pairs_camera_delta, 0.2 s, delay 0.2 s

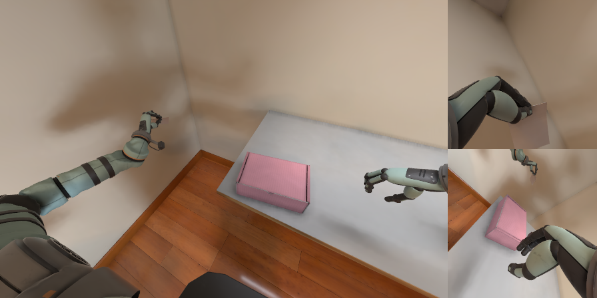R 388 111 399, 9 63 77, -71 -50 49, 26, tips 13 20 104, 17 59 105, 4 59 105. L -274 -131 681, 26 -32 91, 26 93 25, 0, tips 13 -34 104, 16 -42 105, 4 -43 104. Base. Head 24 38. Camera 584, -5 -71 -70

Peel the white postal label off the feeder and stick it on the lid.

R: position x=+1 y=+0 z=+1 grip=+1 thumb thumb_x=+0 thumb_y=+0 thumb_z=+0 index index_x=+0 index_y=+0 index_z=+0 middle middle_x=+0 middle_y=+0 middle_z=+0 | L: position x=+40 y=+12 z=-14 rotation rx=+0.1 ry=+2.8 rz=+2.9 thumb thumb_x=+3 thumb_y=-12 thumb_z=-4 index index_x=+0 index_y=+11 index_z=-5 middle middle_x=+0 middle_y=+4 middle_z=-2 | base forward=+0 left=+0 turn_left=+0.0
